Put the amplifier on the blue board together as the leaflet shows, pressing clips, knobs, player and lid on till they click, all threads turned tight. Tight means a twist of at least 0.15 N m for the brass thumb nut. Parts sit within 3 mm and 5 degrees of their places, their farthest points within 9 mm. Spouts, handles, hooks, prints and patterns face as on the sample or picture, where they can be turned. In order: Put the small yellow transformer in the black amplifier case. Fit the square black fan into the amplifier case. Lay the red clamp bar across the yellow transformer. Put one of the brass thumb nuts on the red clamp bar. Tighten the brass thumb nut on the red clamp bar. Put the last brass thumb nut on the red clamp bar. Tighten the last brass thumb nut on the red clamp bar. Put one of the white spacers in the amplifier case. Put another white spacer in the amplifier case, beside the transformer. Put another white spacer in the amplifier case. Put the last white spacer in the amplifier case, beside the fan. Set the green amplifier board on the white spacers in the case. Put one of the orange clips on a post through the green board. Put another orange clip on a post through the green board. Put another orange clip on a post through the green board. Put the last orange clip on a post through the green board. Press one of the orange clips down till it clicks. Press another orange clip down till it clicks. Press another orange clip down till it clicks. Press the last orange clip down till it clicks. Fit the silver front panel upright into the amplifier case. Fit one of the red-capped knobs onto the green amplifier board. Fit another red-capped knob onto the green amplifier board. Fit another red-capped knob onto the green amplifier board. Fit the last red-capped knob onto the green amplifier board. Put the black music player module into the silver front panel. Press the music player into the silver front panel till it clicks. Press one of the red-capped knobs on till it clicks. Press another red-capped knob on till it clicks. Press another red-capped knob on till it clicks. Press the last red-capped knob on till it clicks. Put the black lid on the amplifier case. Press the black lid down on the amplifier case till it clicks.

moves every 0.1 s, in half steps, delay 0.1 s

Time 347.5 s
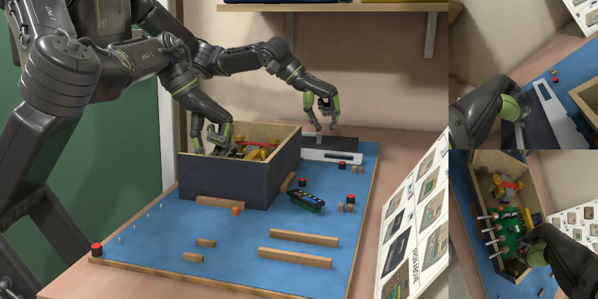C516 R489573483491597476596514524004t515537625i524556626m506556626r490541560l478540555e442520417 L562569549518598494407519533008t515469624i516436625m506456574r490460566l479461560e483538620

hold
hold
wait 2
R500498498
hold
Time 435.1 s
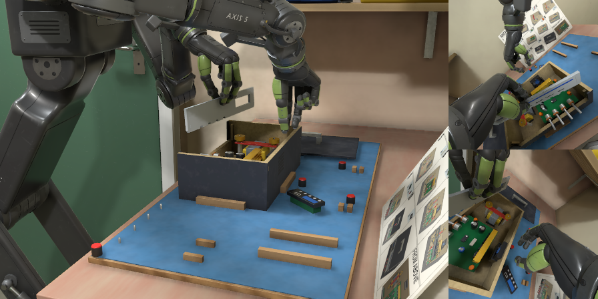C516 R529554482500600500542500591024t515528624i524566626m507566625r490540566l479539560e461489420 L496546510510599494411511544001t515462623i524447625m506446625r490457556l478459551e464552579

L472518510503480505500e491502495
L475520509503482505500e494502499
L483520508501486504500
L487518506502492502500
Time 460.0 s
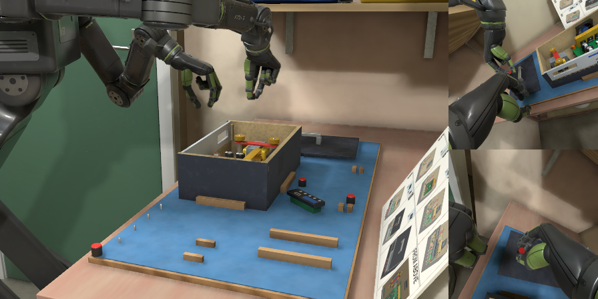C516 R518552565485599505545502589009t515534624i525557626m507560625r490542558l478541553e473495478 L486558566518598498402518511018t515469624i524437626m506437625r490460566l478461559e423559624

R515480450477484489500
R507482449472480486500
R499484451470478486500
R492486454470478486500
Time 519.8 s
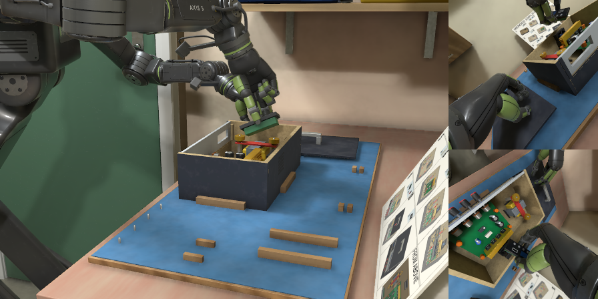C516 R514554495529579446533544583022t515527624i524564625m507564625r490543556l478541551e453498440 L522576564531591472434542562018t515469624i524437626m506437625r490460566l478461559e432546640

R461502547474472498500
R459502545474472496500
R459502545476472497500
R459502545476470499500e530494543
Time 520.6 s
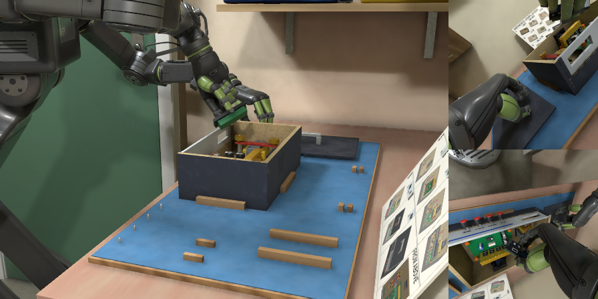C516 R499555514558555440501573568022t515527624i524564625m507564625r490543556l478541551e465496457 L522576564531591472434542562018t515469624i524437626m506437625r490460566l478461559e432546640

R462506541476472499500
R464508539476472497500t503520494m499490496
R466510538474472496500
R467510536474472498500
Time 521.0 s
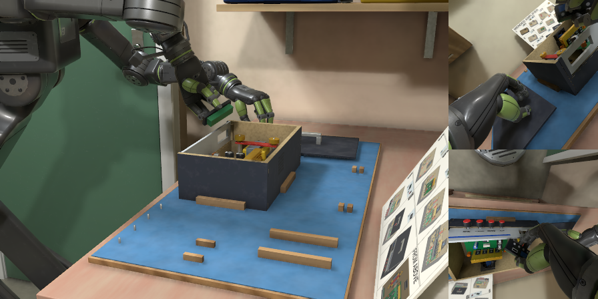C516 R492556523572543445490585552022t516527624i524564625m507564625r490543556l478541551e470497470 L522576564531591472434542562018t515469624i524437626m506437625r490460566l478461559e432546640

R467512534474472498500
R471516532476472497500
R473522531476470497500
R478528527474470498500
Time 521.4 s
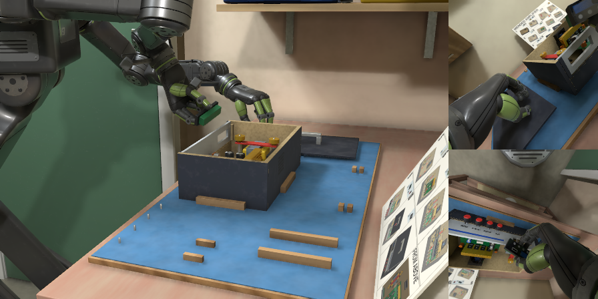C516 R486559531583531454483593532022t516527624i524564625m506564625r490543556l478541551e473498483 L522576564531591472434542562018t515469624i524437626m506437625r490460566l478461559e432546640

R485536522474472498500
R498548514480476497500
R509556505484480498500
R521544497490488499500
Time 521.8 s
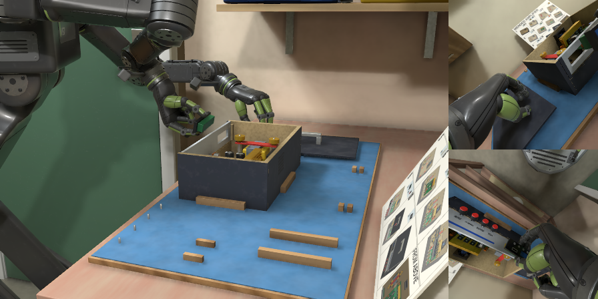C516 R485568536592523467480597511022t516527624i524564625m506564625r490543556l478541551e474503491 L522576564531591472434542562018t515469624i524437626m506437625r490460566l478461559e432546640

R525524491496494499500
R517510492
hold
R498498498
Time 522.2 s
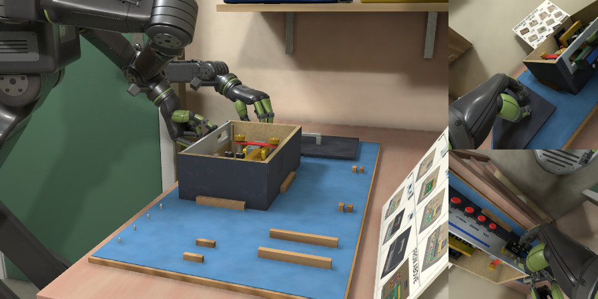C516 R489574535593521470480598507022t516527624i524564625m506564625r490543556l478541551e473504491 L522576564531591472434542562018t515469624i524437626m506437625r490460566l478461559e432546640

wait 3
R498498498
hold
R498498498
R498498498
Rt501520494i499491497m499491496
hold
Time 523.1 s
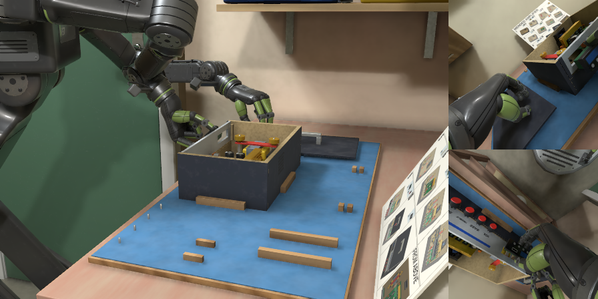C516 R489574535593521470480598507022t516527624i524564625m506564625r490543556l478541551e473503490 L522576564531591472434542562018t515469624i524437626m506437625r490460566l478461559e432546640

hold
R498498498498500500500
R498496498
R500496498
R500496498498498500500
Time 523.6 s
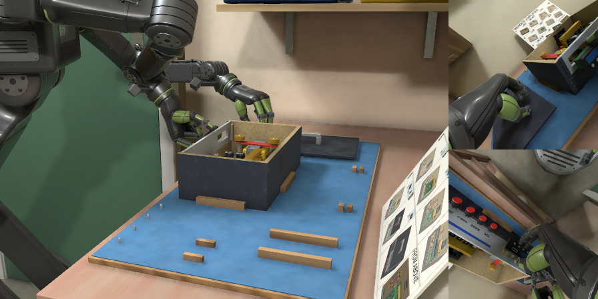C516 R489573535593521470480598506022t516527624i524564625m506564625r490543556l478541551e473503490 L522576564531591472434542562018t515469624i524437626m506437625r490460566l478461559e432546640

R502496498
R502496498e497510493
R505496497e496516487
R505498495e497510490
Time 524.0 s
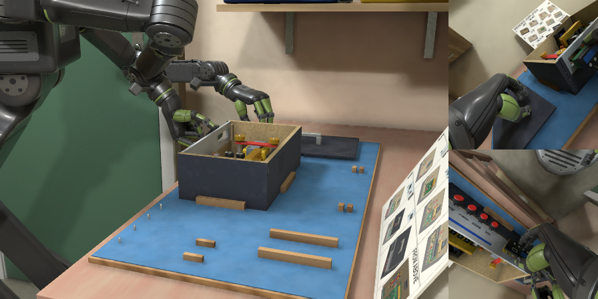C516 R490573534593521471480598505022t516527624i524564625m506564625r490543556l478541551e473505489 L522576564531591472434542562018t515469624i524437626m506437625r490460566l478461559e432546640

Re499504496
hold
hold
Rt500520494
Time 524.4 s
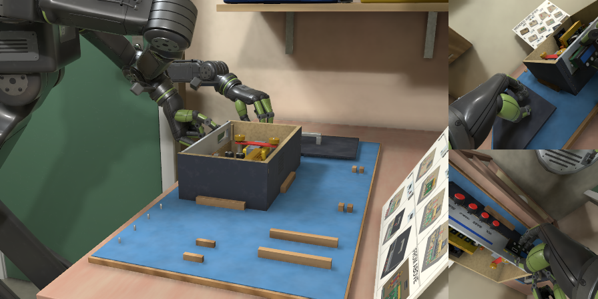C516 R491573534593521471480598505022t516527624i524564625m506564625r490543556l478541551e473505488 L522576564531591472434542562018t515469624i524437626m506437625r490460566l478461559e432546640

hold
hold
hold
R500498498498500500500
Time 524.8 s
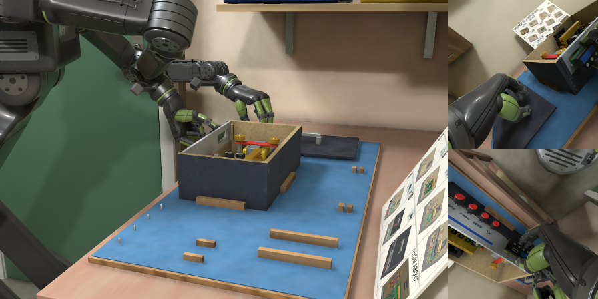C516 R491573534593521471480598505022t515527624i524564625m506564625r490543556l478541551e473505488 L522576564531591472434542562018t515469624i524437626m506437625r490460566l478461559e432546640

R500496498498502500500
hold
R498496498500502500500
R499494496
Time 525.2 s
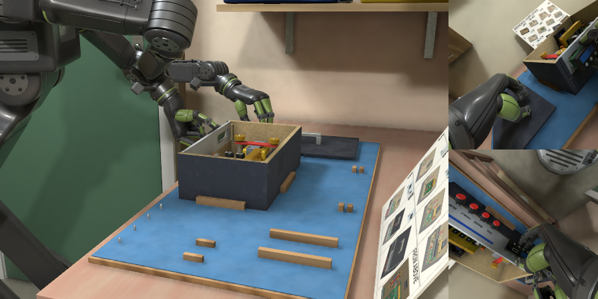C516 R491573534593520469480598504022t515527624i524564625m506564625r490543556l478541551e473505488 L522576564531591472434542562018t515469624i524437626m506437625r490460566l478461559e432546640

R499494496
R497494495498500500500
R499498496497502495500
R500500498495504489500
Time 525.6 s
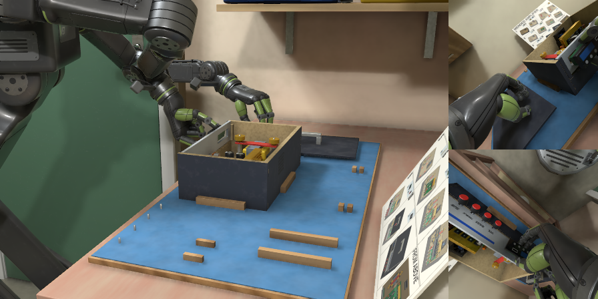C516 R491572533593519469481598503022t515527624i524564625m506564625r490543556l478541551e473505489 L522576564531591472434542562018t515469624i524437626m506437625r490460566l478461559e432546640

R500504500494504485500
R500504500494504485500
R500504498496504485500
R502502498496504485500
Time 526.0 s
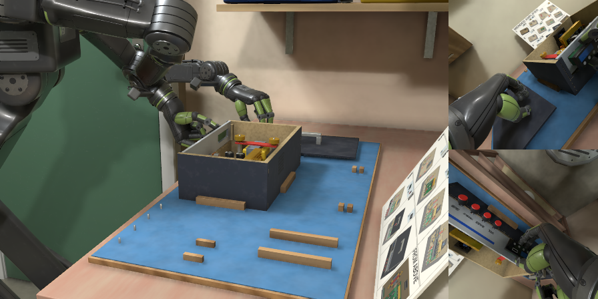C516 R492573533593508465492600500022t515527624i524564625m506564625r490543556l478541551e473508493 L522576564531591472434542562018t515469624i524437626m506437625r490460566l478461559e432546640

R500502500495504489500
R498500500497502493500
hold
R500498498
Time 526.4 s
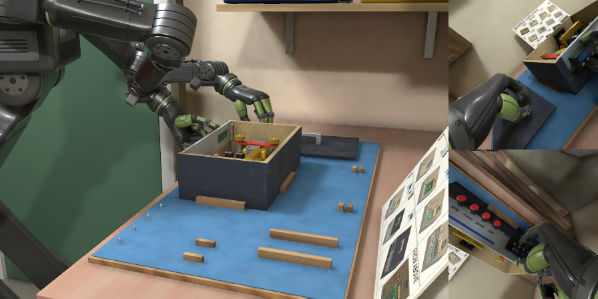C516 R492573533593502463497600498022t515527624i524564625m506564625r490543556l478541551e472509496 L522576564531591472434542562018t515469624i524437626m506437625r490460566l478461559e432546640

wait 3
R500498498
R502498498
R505498497
R507498497
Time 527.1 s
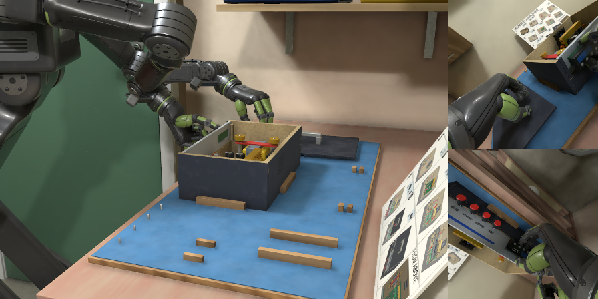C516 R493573533593502464497600498022t515527624i524564625m506564625r490543556l478541551e472509496 L522576564531591472434542562018t515469624i524437626m506437625r490460566l478461559e432546640

R509498495
R509498495
Rt502520494m500491497
R505500495
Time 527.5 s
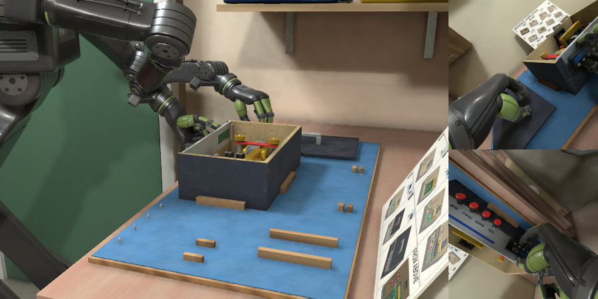C516 R493573533593502464498600498022t515527624i524564625m506564625r490543556l478541551e472509495 L522576564531591472434542562018t515469624i524437626m506437625r490460566l478461559e432546640

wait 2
R505498495
Lt514495500i501487501m500495502r500500501
Lt538478492i503461498m501471505r499500517l501501506
Lt547460477i502442487m500441498r496473548l497492530
Lt533448462i501439472m498431483r493421545l486458544
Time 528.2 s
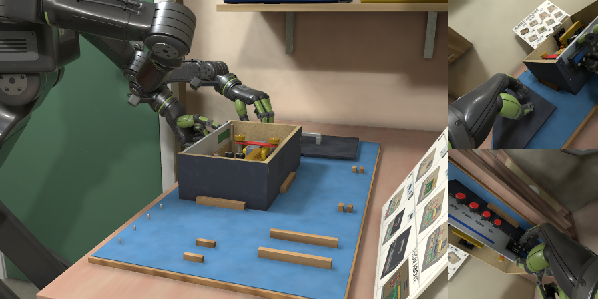C516 R493573533593502464497600498022t515527624i524564625m506564625r490543556l478541551e472509495 L522576564531591472434542562029t544457621i526409626m507417630r490461579l479462564e432546639

Lt503447457i499465479m497446474r494403512l479425522
Lt490466472i500485488r496428482l483432496
Lt491487490i500494494r500478488l493468488
Lt500503503i497506506m500503503r500497498l498491493
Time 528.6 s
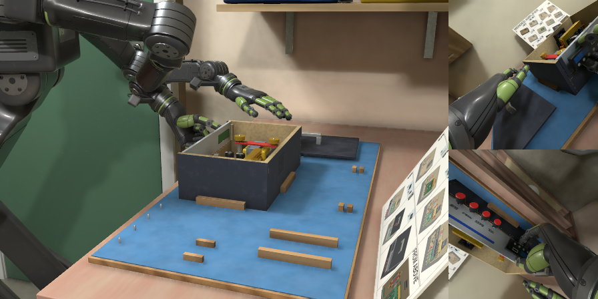C516 R493573533593502464497600498022t515527624i524564625m506564625r490543556l478541551e472509495 L522576564531591472434542562027t560398575i526361602m504351606r483362604l458387594e432546639

Lt498515511i491536524m499542520r501525514l500504503
Lt488528513i491571527m500589505r504568511l508538512
Lt475539507i496578513m502592467r506590475l517571493
Lt468539495i499551501m503555450r505564450l517564466
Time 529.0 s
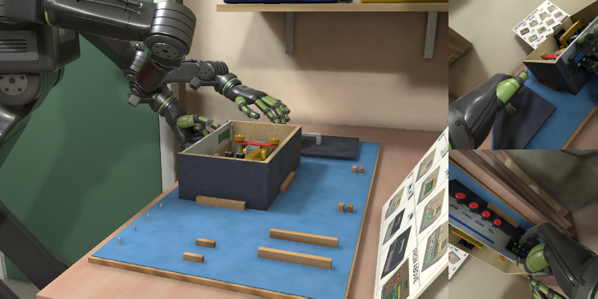C516 R493573533593502464497600498022t515527624i524564625m506564625r490543556l478541551e472509495 L522576564531591472434542562000t551419588i517413628m503424620r486415619l465411604e432546639

Lt477527492r503525458l505533459
Lt486515494l506506475
Lt495504496i501504499m500500497r501501493
L500494498t498502499i501504499m500500499r500500495l501500497
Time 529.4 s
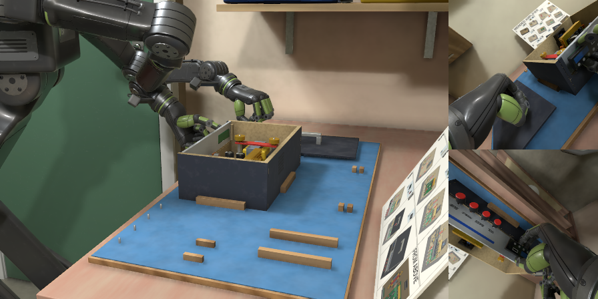C516 R493573533593502464497600498022t515527624i524564625m506564625r490543556l478541551e472509495 L522576564531591472434542562000t523454582i517449626m506456575r490460570l477461562e432546639

L506480503t498502499
L515460506500502498500t499501499
L525436495499506496500t499501499
L529422478497510495500
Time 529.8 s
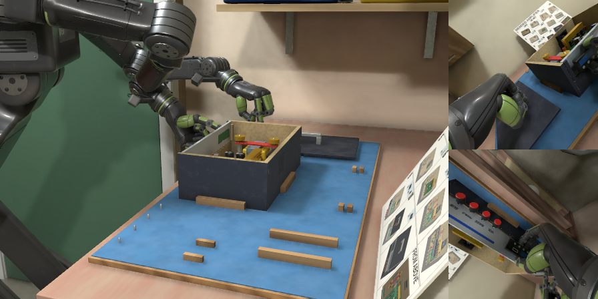C516 R493573533593502464497600498022t515527624i524564625m506564625r490543556l478541551e472509495 L524570565531591472435542563000t521456581i517451625m506456575r490460566l478461560e436542640

L526422457495518491500
L518434444494526487500
L506454442490530482500
L496470445488532482500
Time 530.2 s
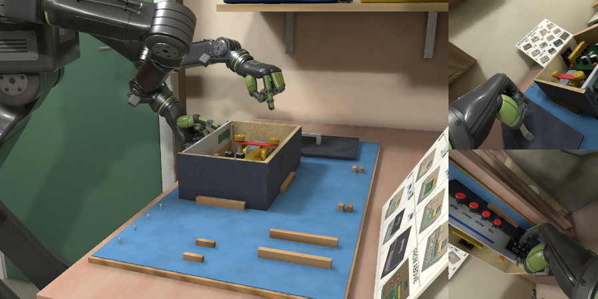C516 R493573533593502464497600498022t515527624i524564625m506564625r490543556l478541551e472509495 L529555555533587463448550570000t521456581i517452625m506456575r490460566l478461560e444537636

L484484453490532482500
L477490460490532482500
L468496467490534482500
L465498477491534480500
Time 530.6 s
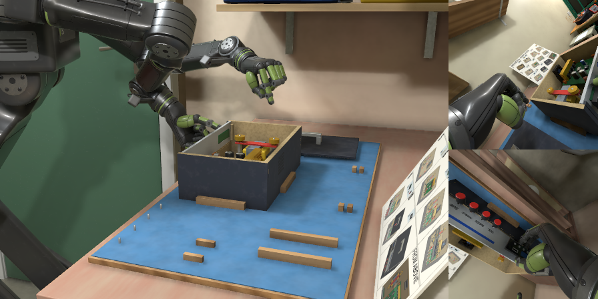C516 R493573533593502464497600498022t515527624i524564625m506564625r490543556l478541551e472509495 L526552546533579449473560575000t521456581i517452625m506456575r490460566l478461560e444540630

L458500484491534480500
L455504492490532482500
L447508501490532482500
Rt503521494i499491498 L442514510490534482500
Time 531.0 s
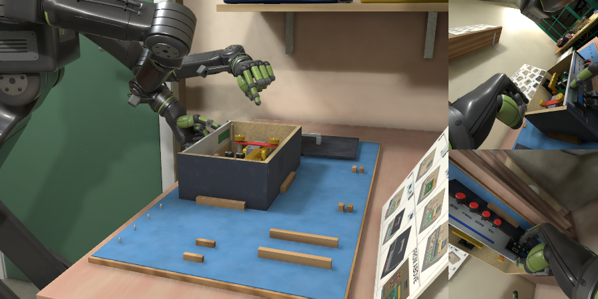C516 R493573533593502464497600498022t515527624i524564625m506564625r490543556l478541551e472509495 L517552542529570435501567574000t521456581i517452625m506456575r490460566l478461560e440545627

L436524521490534482500
L433534529492530485500
L438544528493524489500
L447546517495516491500
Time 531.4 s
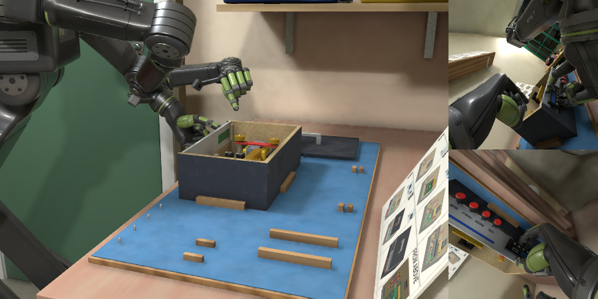C516 R493573533593502464497600498022t516527624i524564626m506564625r490543556l478541551e472509495 L503558547521563425526570566000t521456581i517452625m506456575r490460566l478461560e433551629

L464542497499510496500
L478532485
L490518484
hold
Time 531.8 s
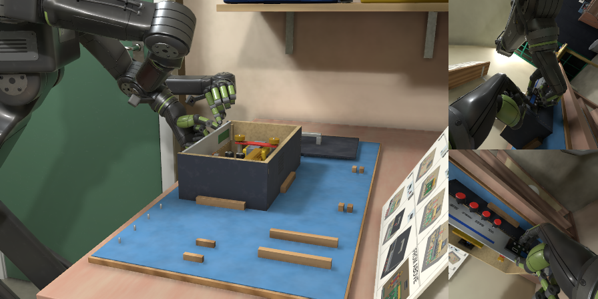C516 R493573533593502464497600498022t516527624i524564626m506564625r490543556l478541551e472509495 L496566547519561423532571563000t521456581i517452625m506456575r490460566l478461560e430554628

hold
hold
L498498498
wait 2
L499498496
hold
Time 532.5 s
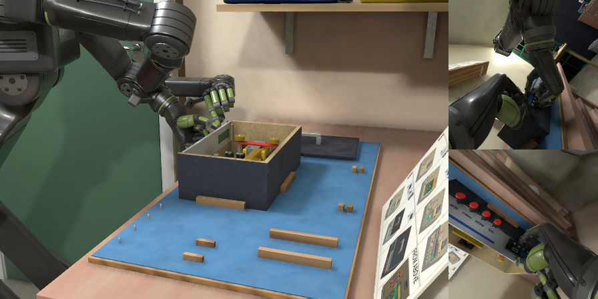C516 R493573533593502464497600498022t516527624i524564626m506564625r490543556l478541551e472509495 L496567546518561423532570563000t521456581i517452625m506456575r490460566l478461560e430554628

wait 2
L499500496
L497502493
R503500496 L496506487e502500498
L494508483
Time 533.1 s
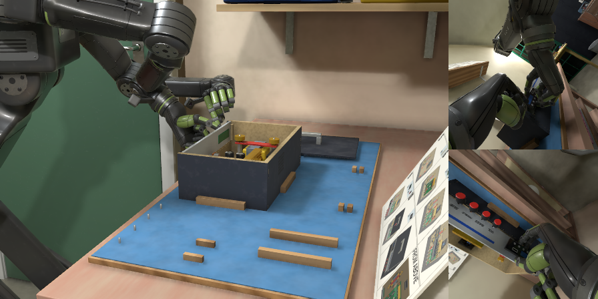C516 R493573533593502464497600498022t516527624i524564626m506564625r490543556l478541551e472509495 L496567545518561423532571563000t521456581i517452625m506456575r490460566l478461560e430554627

R501498496 L495510481
R501498496 L495512481498500500500
L498508486
L501502490
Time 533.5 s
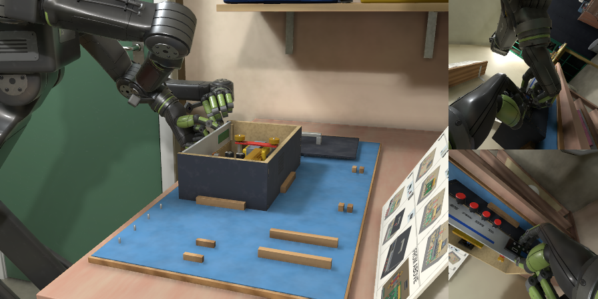C516 R493573533593502464497600498022t516527624i524564626m506564625r490543556l478541551e472509495 L495570542518560422532571563000t521456581i517452625m506456575r490460566l478461560e430555625

L503498494
L505498497
Li499499500
Rt501515496i499493498m500493498
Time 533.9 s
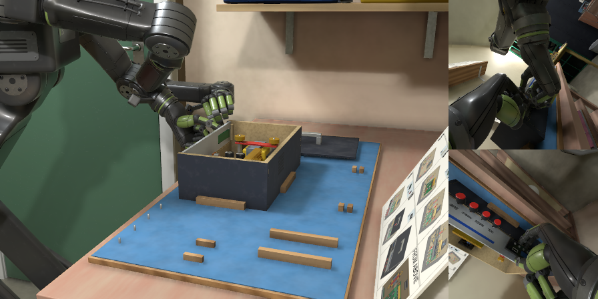C516 R493573533593502464497600498022t516527624i524564626m506564625r490543556l478541551e472509495 L495570541518560422532571563000t521456581i518453624m506456575r490460566l478461560e431554624

Rt500505499i500498499m500498499 L505498497
Rt500499500i500501500m500501500 L507498497
R498500498t500497500i500503500m500503500 L507498497
R496500497t500495500i500505500m500505500 L507498495i499497501
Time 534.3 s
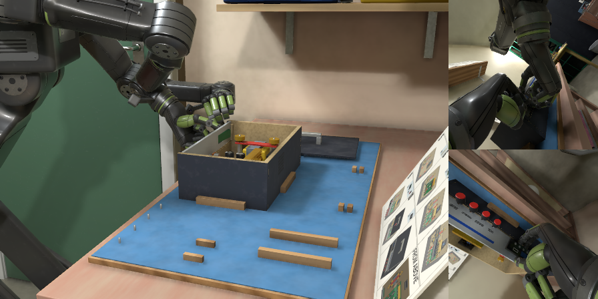C516 R493573533593502464497600498025t515525624i524565626m506565625r490543556l478541551e472509495 L496570541518560422532571563000t521457581i518454624m506456575r490460566l478461560e431554624

Rt500495500i500508500m500507500r500498503l500500503
Rt500499500m500507500r500498506l500499503 L508498497
R498500498i499507500m500505500r500500505l501498506 Li499496501
Rm500504500r500500502 Li499496501
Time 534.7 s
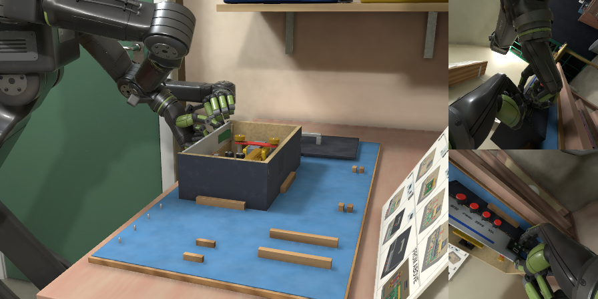C516 R493573533593501464498600498034t515522624i524569625m506571625r490541560l478540554e472509495 L496570541517560422532571562000t521457581i517454624m506456575r490460566l478461560e432554624

Rm500502500r500500502l500500503 L507498495
Ri500499500m500499500r500500502l500500502 L507498495500498498500
Ri501497501r500500502 Li499495502
Rm500498501r500500502
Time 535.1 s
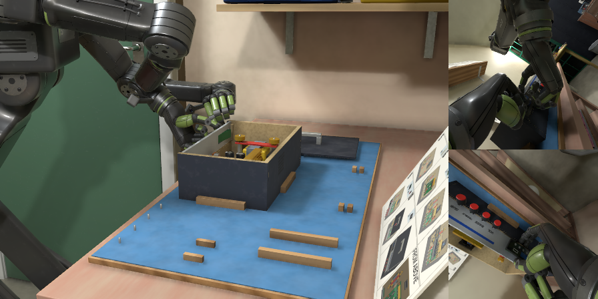C516 R493573533593502464497600498036t516522624i524573625m506573625r490541564l478539559e472509495 L496570541518560422532571562000t521457581i518454624m506456575r490460566l478461560e431554624

Rl500500501 Li498494502
R503498496i500499499m500499500r500499501 Li498494502
Rr500499501
Rr500499501 L507498495
